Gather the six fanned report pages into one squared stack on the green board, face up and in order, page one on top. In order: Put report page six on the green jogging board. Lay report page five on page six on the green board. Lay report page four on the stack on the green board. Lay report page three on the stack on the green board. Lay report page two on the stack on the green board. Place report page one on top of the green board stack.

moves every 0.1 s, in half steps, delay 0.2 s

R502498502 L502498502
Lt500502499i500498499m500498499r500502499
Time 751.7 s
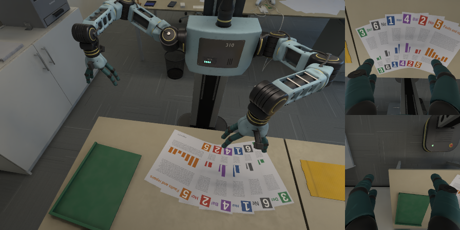C550 R420635424500600500599500485112t519434631i519566631m481566631r481434631e445583496 L562636336500600500401500515112t519566631i519434631m481434631r481566631e625593379

Lt500510495i500490495m500490495r500510495
Lt500520489i500480489m500480489r500520489
Lt500524484i500476484m500476484r500524484
Lt500518487i500480486m500480486r500520486
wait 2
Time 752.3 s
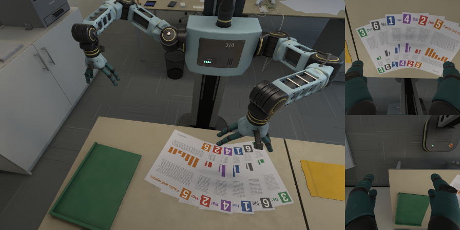C550 R420635424500600500599500485112t519434631i519566631m481566631r481434631e445583496 L562636336500600500401500515112t519591616i519411618m481411618r481589617e625593379

Lt500501499
hold
B498504499
B492516495
B485530490
B480541486
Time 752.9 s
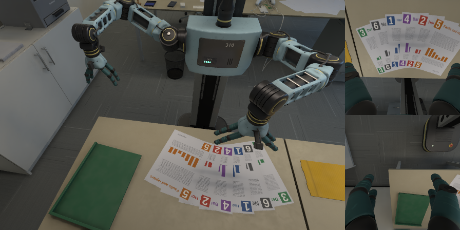C550 R420636424501600500599500485112t519434631i519566631m481566631r481434631e448583498 L562636336501600500401500515112t519594613i519405613m481405613r481595613e627593380

B478546485
L505500503 B479545486
B482537488
B488524492
B496510497
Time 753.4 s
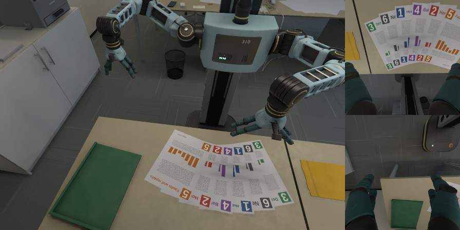C550 R443634439500600500598500480112t519434631i519566631m481566631r481434631e473583510 L581636344500600500402500520112t519594613i519405613m481405613r481595613e646593383

hold
hold
hold
hold
hold
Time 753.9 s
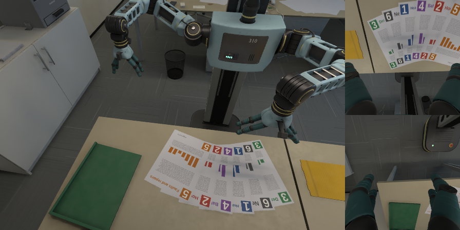C550 R446636440500600500598500479112t519434631i519566631m481566631r481434631e475583511 L582637344500600500402500521112t519594613i519405613m481405613r481595613e648593383

hold
L500500500
hold
hold
hold
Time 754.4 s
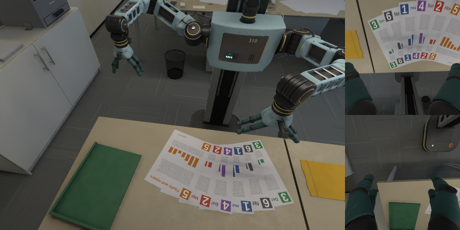C550 R446635440500600500598500479112t519434631i519566631m481566631r481434631e476583511 L583636344500600500402500521112t519594613i519405613m481405613r481595613e648593383

R506498501 L504500501t500499501i500502501m500502501r500498501
R522504489498494498500 L505508493496500501500t500487509i500514509m500514509r500486509
R544512476497486496500 L505520485492500502500
R573520458495476495500 L507534474488500502500t500489506i500512507m500512507r500488507
R597528445492468493500 L509544465484500503500t500490506i500511507m500511507r500489507
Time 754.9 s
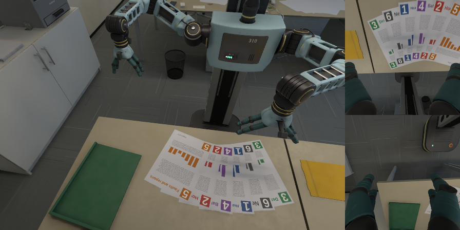C550 R448635440501600500598499480112t519434631i519566631m481566631r481434631e475583511 L583637344500600499402500521112t519588618i519412618m481412618r481588618e648593383

R611532436491464494500 L512550459483500506500t500490506i500511507m500511507r500489507
R617534433490460492500 L511554457481500506500t500487508i500512508m500512508r500488508
R621534432490460492500 L513556454480500504500t500494503i500509504m500509504r500491504
R621534432490460490500e458546443 L511554455480500504500t500497502i500504502m500504502r500496502
R621536432488460490500e456558434 L511554455480500504500t500494503i500510504m500510504r500490504
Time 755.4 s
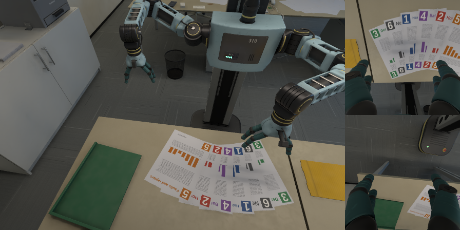C550 R466641428505600496600495502112t519434631i519566631m481566631r481434631e471587506 L585646336498599489402500521112t519570629i519429628m481429628r481571628e651598383

R622536430488460490500e455566420 L511556455478500504500t500484505i500524506m500524506r500476506
R622534430488460490500e457580403 L513556454478500504500t500499501i500500501m500500501r500500501
R622534430490460490500 L513556454479500506500i500493498m500493498
R622534430490460490500 L513556454481500506500
R622534430490460490500 L511556455481500506500
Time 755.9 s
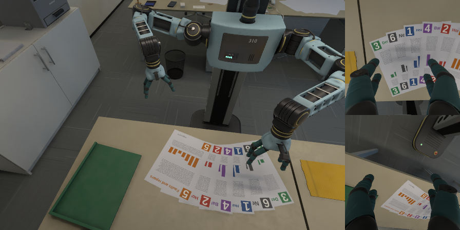C550 R490649414512599492595491530112t519434631i519566631m481566631r481434631e462600490 L586657326495597476402500521104t519562632i519442633m481442633r481558633e653602382

R622536430488460492500 L511554455480498504500i500498499m500498499r500502499
R622536430488460492500 L511556457478498504500
R622534430488460492500 L511556457478500504500
R622534430488460492500 L511556457479500506500
R622534430488460492500 L513556454481500506500
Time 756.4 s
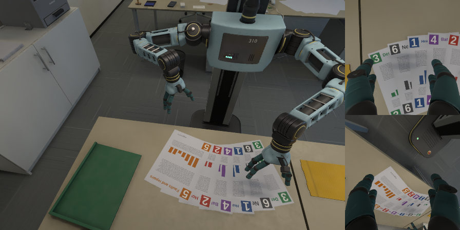C550 R513656399520597490583489555112t519434631i519566631m481566631r481434631e462622465 L588668317492593464402500520112t519567631i519433631m481433631r481567631e654608382

R621534432490460492500 L511554457480500504500
R621534432490460492500 L510548461482500504500
R620536430488460492500 L508538470484500503500
R620536430488460490500 L506524480
R620536430488460490500 L502512491
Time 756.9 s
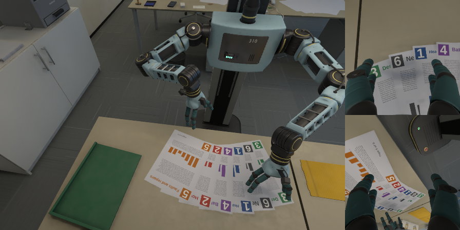C550 R536663385528596491564488576112t519434631i519566631m481566631r481434631e474635443 L590679308490587453402499520112t519567631i519433631m481433631r481567631e653614382

R618536430488460492500
R618536430488460492500 L500500502
R618536428488460492500
R618536428488460490500
R616536429488460490500
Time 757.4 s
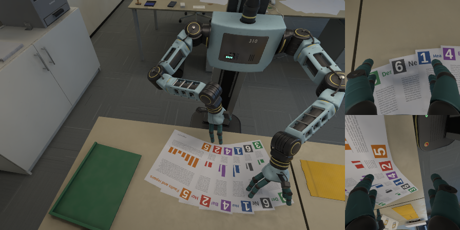C550 R560670371536593494540491591112t519434631i519566631m481566631r481434631e491639426 L590681306489586450402499520112t519567631i519433631m481433631r481567631e652615382

R616536429488462492500
R616536429488462492500
R614536431488462492500
R600532438488466492500
R580526451491474494500
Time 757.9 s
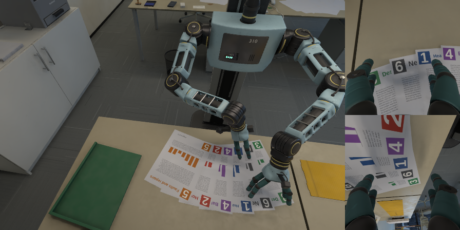C550 R583677357542591499513495599112t519434631i519566631m481566631r481434631e514637415 L590681306489586450402499520112t519567631i519433631m481433631r481567631e653615382

R548516467491484496500
R523508483
hold
hold
hold
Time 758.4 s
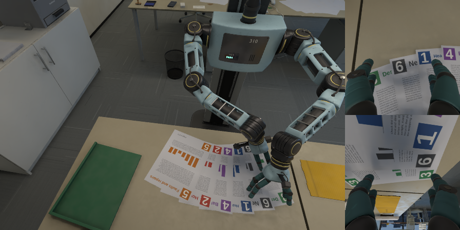C550 R597681349545589501498500600112t519434631i519566631m481566631r481434631e528634411 L590681306489586450402499520112t519567631i519433631m481433631r481567631e653615382

hold
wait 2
R497498505 L499496504
hold
R497498505 L499496504
hold
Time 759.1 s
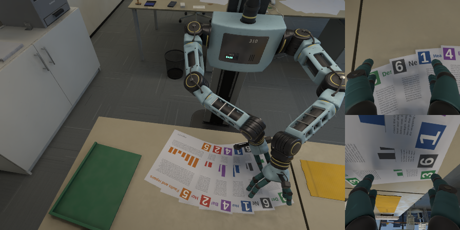C550 R596681349545589500498500600112t519434631i519566631m481566631r481434631e528634411 L590681306489586450402499520112t519567631i519433631m481433631r481567631e653615382

hold
R495512503 L496508503
R490526502 L494516501
R488532500 L492524502
R490528500 L492524502
R492518502 L494518501
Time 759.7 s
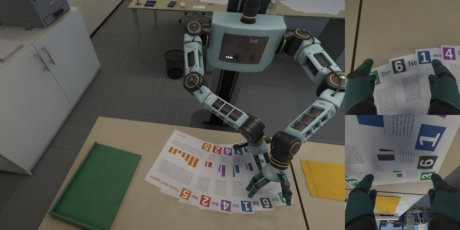C550 R596684349545589500498500600112t519434631i519566631m481566631r481434631e527635412 L590683306489586450402499520112t519567631i519433631m481433631r481567631e652616382

hold
R498502502500500500500
R498500502
hold
hold
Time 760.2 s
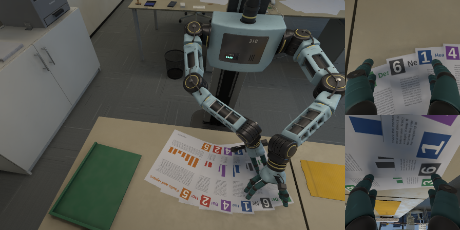C550 R595687348545589501498500600112t519434631i519566631m481566631r481434631e527636412 L589686306489586450402499520112t519567631i519433631m481433631r481567631e650617382

hold
R498502502
R498504502
R498508502
R499508504
R501510504
R501510504
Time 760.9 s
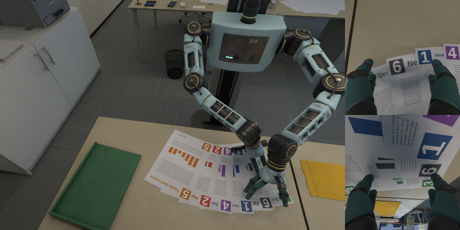C550 R595688348545589501498500600112t519434631i519566631m481566631r481434631e528636412 L589686306489586450402499520112t519567631i519433631m481433631r481567631e650617382

R498510502
R498508502
R498508502
R498510502
R498498502
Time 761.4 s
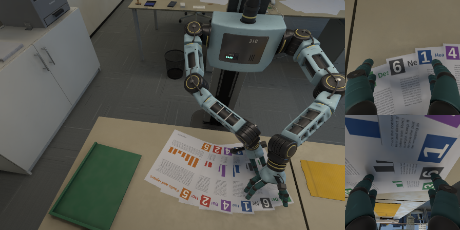C550 R595690348545589501498500600112t519434631i519566631m481566631r481434631e528636413 L589686306489586450402499520112t519567631i519433631m481433631r481567631e650617382

hold
hold
hold
hold
hold
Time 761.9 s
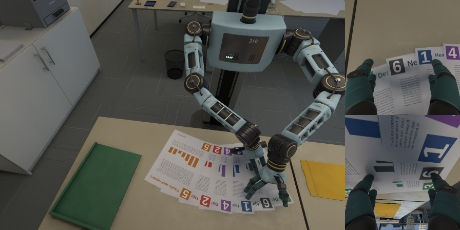C550 R595690348545589501498500600112t518434631i519566631m481566631r481434631e528636413 L589686306489586450402499520112t519567631i519433631m481433631r481567631e650617382

L498506502
L498516502
R499500504 L498522502500500502500
R499504504 L500524500
R499508504 L500520500
R498512502 L500514500500500502500
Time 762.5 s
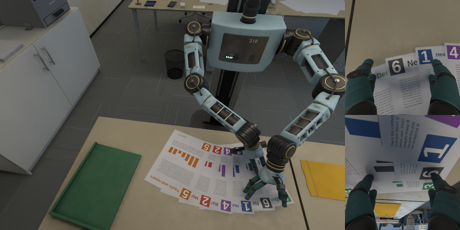C550 R595690348545589501498500600112t518434631i519566631m481566631r481434631e528636413 L589688306488586450402499520112t519567631i519433631m481433631r481567631e650619383

R498512502t501500500 L500510500500500502500
Ri500501500
hold
hold
Rt501501501 Lm500501501
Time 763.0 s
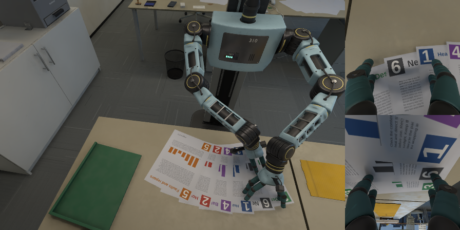C550 R595690349545589501498500600112t518433631i519565631m481566631r481434631e529636413 L589689305488586450402498520112t519567631i519433631m481432630r481567631e649619383

R499512504500500498500i500502499 Lr500501500
R501512516t501502501 L502508500501500504500r500501499
R503512532i500503499 Lm500502501
R508512556
R512512575t501504501i500506498
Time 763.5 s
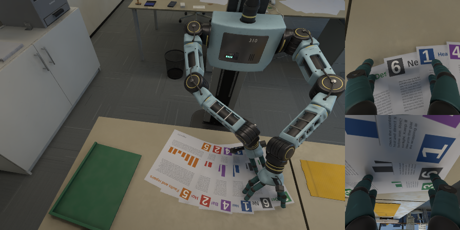C550 R595690350545589501498500600112t519432631i519562632m481566631r481434631e528637413 L589689305488586450402498520112t519567631i519433631m481432630r481567630e648619383

R515516591i500512496
R517514590498502498500t500501500i500513496 Lr500500501
R519514574498510498500i500514495 Lm500503501
R521514551500520498500i500513495
R522514528500528498500i500512495 Lr500499500
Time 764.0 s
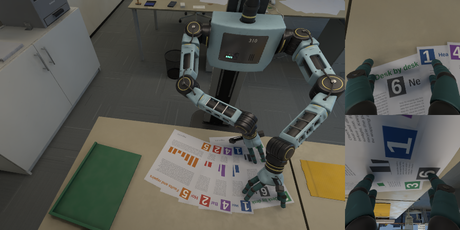C550 R597690365545589500501500600112t519435631i519563632m481566631r481434631e518643417 L589690305488586450402498520112t519567631i519433631m481432630r481568630e649619383

R521512514500532498500 Lr500498500
R522512508500534500500 Lm500503502
R524512505502536500500t501500500
R523512514502534498500t501499500i500508496
R524510526502530498500 Lm500504502
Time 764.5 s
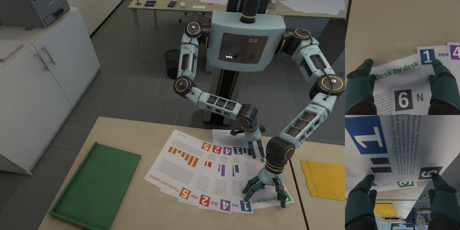C550 R600690367544589491519501598112t518435631i519567631m481566631r481434631e517646419 L589690305488586450402498520112t519567631i519433631m481432630r481567630e649619383

R520510539502520498500
R515506544t502500500 Lr500501500
R509486535i500502499 L502510500500502502500m500504501
R503464524502504500500t502506503i500495502
R496446519497502505500i500493503 L500510500498502502500m500504501
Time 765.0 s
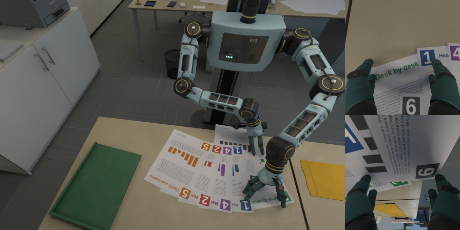C550 R604690373543589484532501595112t519430630i519573628m481566631r481434631e516649421 L589690305489586450402499520112t519567631i519433631m481432631r481567630e648619383

R486438521492500512500t499507501i500489503m500494500r500506500
R474452534484500520500t499512500i500485502m500488500r500512500
R464474544477498527500t499510499i500487500r500511500 Lm500504502
R458492552472498532500t500509499i500489500m500489500r500511500 L500508500500500502500r500499501
R454502555469498535500t500510499i500490499m500489499r500511499
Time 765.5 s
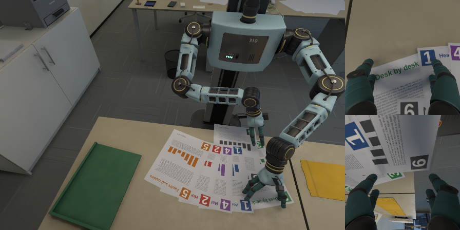C550 R601681378535591478532511594096t519445632i519557632m481556632r481444632e513645420 L589690305489586450402499520112t519567631i519433631m481433630r481568630e649619383

R455506556469498537500t500511500i500489500m500489500r500511500 Lr500499500
R455508556469498537500t500512500i500489500m500489500r500511500 Lr500499500
R455506556469500537500t500512500i500488500m500488500r500512500e496484491
R455506556469500537500t500512500i500489500m500489500r500511500e499472484 Lm500505502
R455506556469500537500t500510500i500489500m500488500r500512500e505460474
